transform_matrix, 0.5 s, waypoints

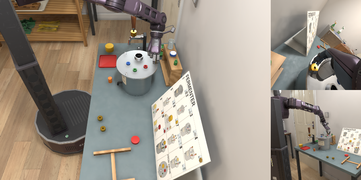R 475 -443 944, 0 0 -100, -66 -76 0, 18, tips 13 23 104, 20 53 105, 5 55 105, -9 36 47, -18 35 43. Base. Camera -65 -1129 1722, 34 55 -76, 86 -51 1
matrix: 0.755 -0.655 0.001 0.475 -0.655 -0.755 -0.004 -0.443 0.003 0.002 -1.000 0.944; gripper: 0.018; thumb: 0.013 0.023 0.104; index: 0.020 0.053 0.105; middle: 0.005 0.055 0.105; ring: -0.009 0.036 0.047; little: -0.018 0.035 0.043
base: 0.000 0.000 0.000

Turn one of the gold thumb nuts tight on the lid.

matrix: 0.994 -0.114 -0.004 0.473 -0.114 -0.994 0.000 -0.442 -0.004 0.001 -1.000 0.945; gripper: 0.031; thumb: 0.013 0.015 0.105; index: 0.021 0.062 0.106; middle: 0.005 0.063 0.105; ring: -0.008 0.036 0.047; little: -0.018 0.034 0.043
